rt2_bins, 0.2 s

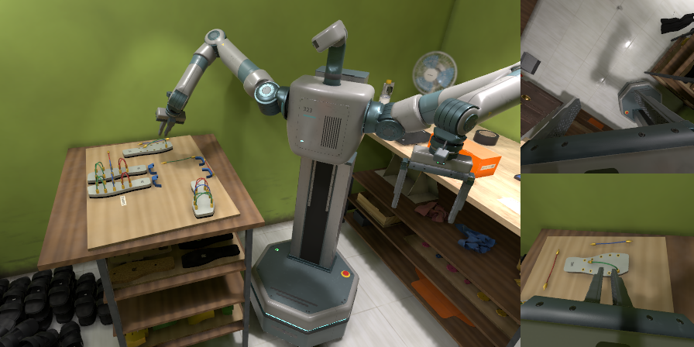R 96 -791 135, -19 -57 -80, -74 62 -26, 18. L 471 381 319, 0 0 -100, 0 -100 0, 128. Base. Camera 1315 275 833, -79 -34 -51, -42 91 4

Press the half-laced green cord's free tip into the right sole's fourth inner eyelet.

0 140 119 124 119 105 118 219 128 128 128 128 128 128 0 128 128 128
